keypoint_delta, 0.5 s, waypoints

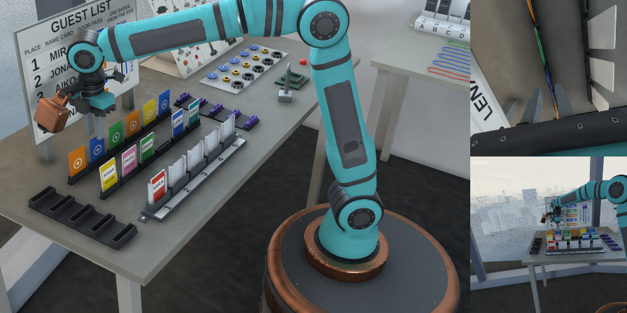R -315 784 1218, 0 100 0, 87 0 -50, 24. Camera 1666, 3 57 82, 100 -6 0

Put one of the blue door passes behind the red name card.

R500506500521500489480500512
